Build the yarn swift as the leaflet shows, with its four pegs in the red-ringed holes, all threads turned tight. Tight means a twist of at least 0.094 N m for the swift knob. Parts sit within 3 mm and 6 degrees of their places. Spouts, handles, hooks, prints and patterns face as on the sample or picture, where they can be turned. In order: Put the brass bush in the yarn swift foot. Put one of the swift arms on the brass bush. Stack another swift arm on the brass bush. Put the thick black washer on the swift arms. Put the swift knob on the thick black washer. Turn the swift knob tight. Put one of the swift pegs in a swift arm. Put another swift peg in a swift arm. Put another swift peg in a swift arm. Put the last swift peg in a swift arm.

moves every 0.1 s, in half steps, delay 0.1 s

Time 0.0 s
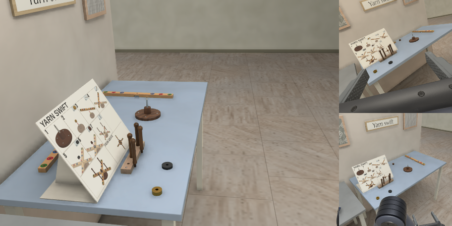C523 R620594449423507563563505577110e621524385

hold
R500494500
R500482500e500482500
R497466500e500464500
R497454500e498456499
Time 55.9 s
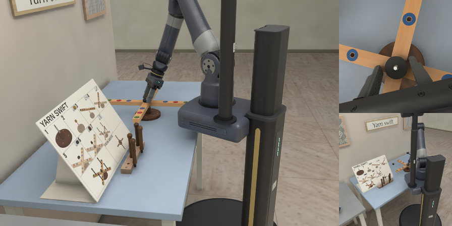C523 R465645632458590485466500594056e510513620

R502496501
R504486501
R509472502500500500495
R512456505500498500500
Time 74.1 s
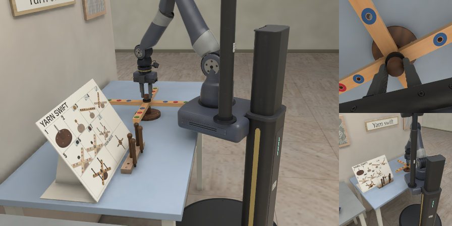C523 R466641632500600500589500454031e505512608

R501498498500606500500
R503498500500606500500
R503498500502608501500
R502498501500606500500
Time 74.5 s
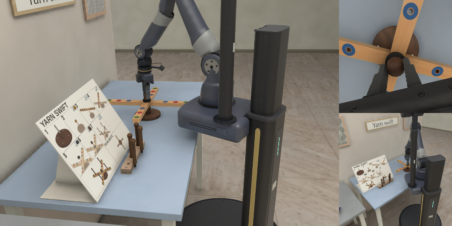C523 R466641632500600500528500404031e505512608

R502498501500608500500
R502498501502608501500
R502498501500608500500
R502498501500608500500
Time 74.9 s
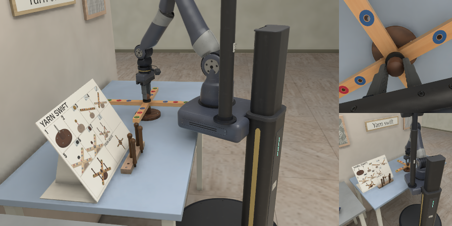C523 R466642632500600500442500419031e505512609

R502498501500608500500
R502498501500608500500
R502498501500608500500
R502498501500608500500
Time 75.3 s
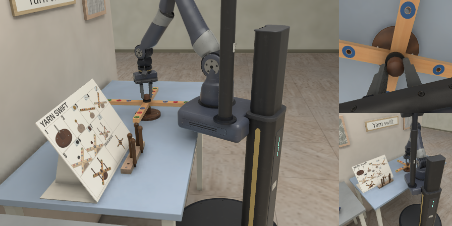C523 R466642632500600500403500477031e505512609

R502498501500608500500
R502498501500608500500
R503498500500606500500
R503498500500608500500
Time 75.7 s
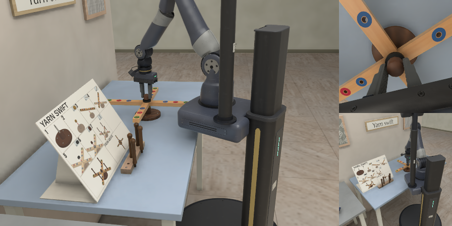C523 R466642632500600500416500555031e505512608

R503498500500608500500
R503498500500608500500
R503498500500604500500
R503498500500588500500
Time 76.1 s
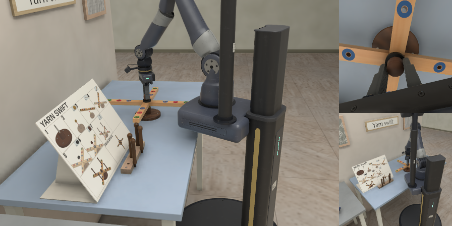C523 R466642632500600501483499599031e504512608

R503498500500568500500
R503498500500540500500
hold
hold
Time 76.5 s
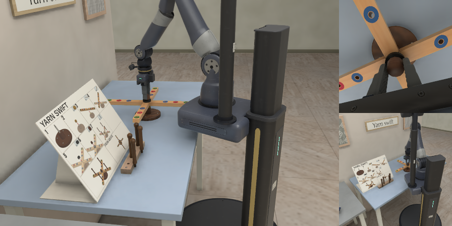C523 R466642632500600501533499594031e504512608

hold
R503498500500472500511
R503498500500442500500
R503498500500418500500
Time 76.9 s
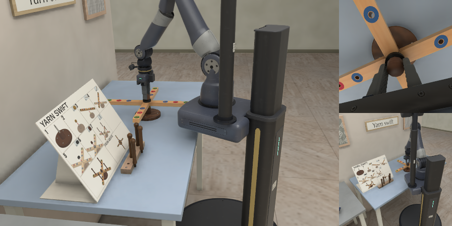C523 R466642632500600501526499596035e504512608

R502500501500404500500
R500500500500394500500
R500500500500392500500
R503498500500392500500
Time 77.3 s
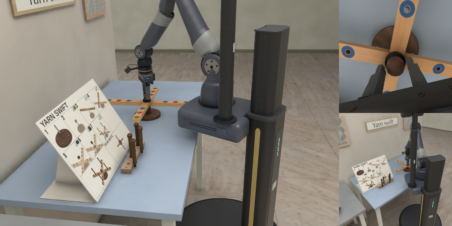C523 R466642632500600501458499591042e504512608

R503498500500392500500
R500498500500394500500
R500500500500392500500
R502500501500390500500
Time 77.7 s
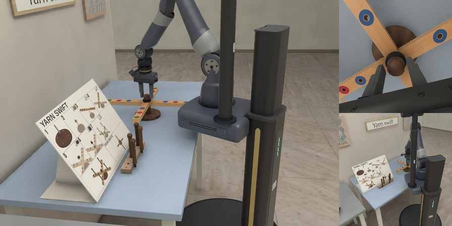C523 R466642632500600500406500533042e505512608

R503500500500392500500
R503498500500392500500
R501498498500392500500
R500498500500394500500
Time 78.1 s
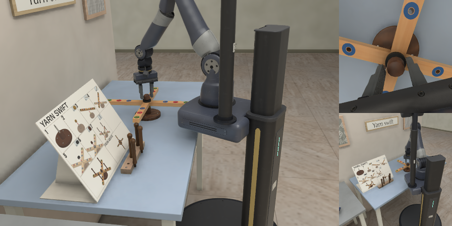C523 R466642632500600500412500453042e505512608

R502500501500392500500
R502500501501392498500
R503500500501392498500
R501498498500392500500
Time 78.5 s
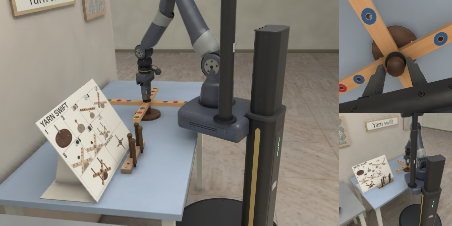C523 R466642632500600500473500404042e504512609

R503498500500392500500
R502498501500394500500
R502500501500392500500
R503500500500394500500
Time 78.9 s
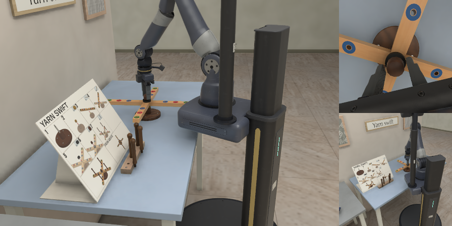C523 R466641632500600500551500414042e504512608

R501500498500392500500
R500498500500394500500
R502498501500392500500
R503498500500394500500
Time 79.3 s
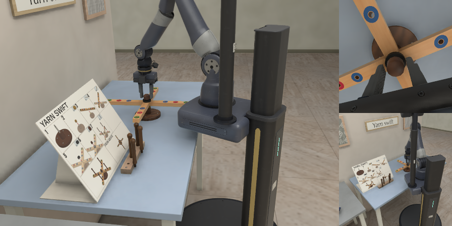C523 R466642632500600500598500478042e504512608

R503500500500396500500
R501500498500410500500
R500500500500434500482
R502498501500488500500
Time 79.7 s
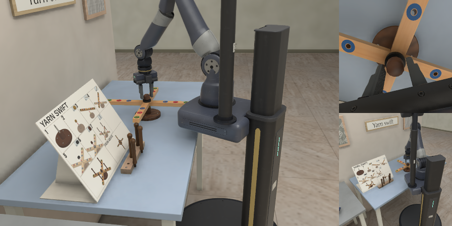C523 R466642632500600500586500550042e504512608

R503498500499542502500
R503500500499578502500
R503500500500598500500
R503500500500606500492
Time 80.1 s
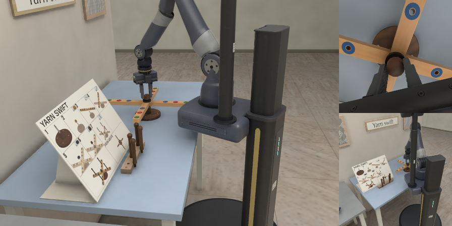C523 R466642632500600500595500532031e504512609

R503500500499608502500
R503500500502606501500
R503500500502606501500
R503500500500608500500
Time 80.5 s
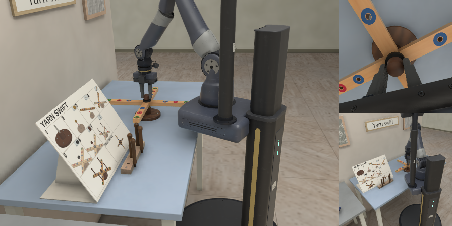C523 R466642632500600500589500454031e504512608

R503500500500608500500
R503500500502606501500
R503500500502606501500
R503500500500606500500
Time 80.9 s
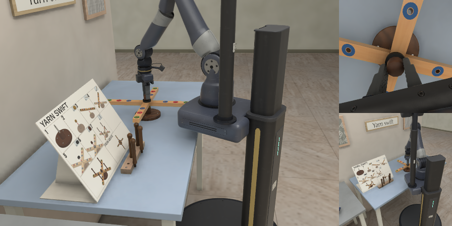C523 R466642632500600500528500404031e504512609

R502500501500608500500
R502500501502608501500
R502500501500606500500
R502500501500606500500
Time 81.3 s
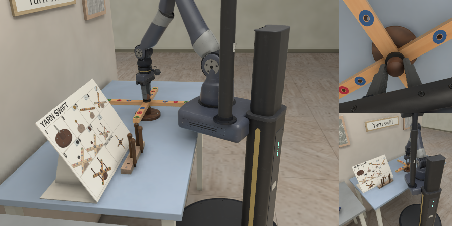C523 R466642632500600500449500414031e504512609

R502500501500606500500
R502500501500608500500
R502500501500608500500
R502500501500610500500
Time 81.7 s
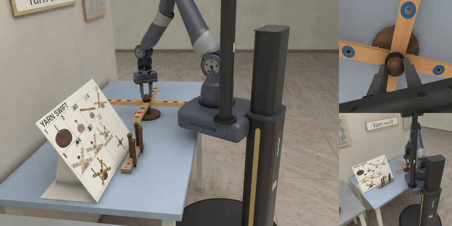C523 R466642632500600500403500476031e504512609

R503500500500608500500
R503500500500608500500
R503500500500608500500
R503500500500608500500
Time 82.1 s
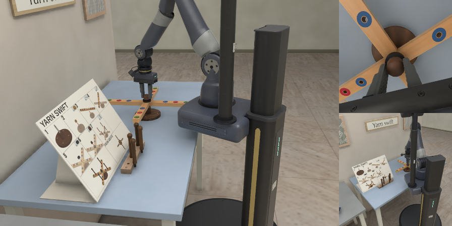C523 R466642632500600500416500554031e504512609

R503500500500608500500
R503500500500608500500
R503500500500604500500
R503500500500588500500
